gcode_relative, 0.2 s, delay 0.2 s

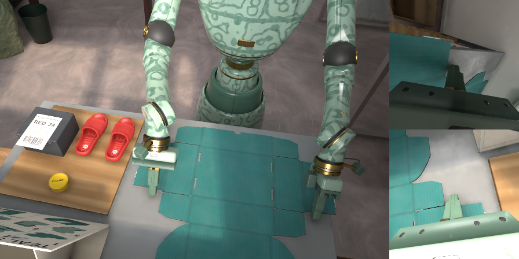R 726 -215 816, 58 0 -82, 0 -100 0, 0. L 727 217 815, 58 0 -82, 82 0 58, 0. Base. Camera 1115 -77 1557, -64 -6 -77, -14 99 4

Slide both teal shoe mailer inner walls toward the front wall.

T1 G91 G1 X-36.0 Y0.3 Z0.3
T2 G91 G1 X-35.7 Y0.4 Z0.8
M100 (base) -0.5 0.0 0.0
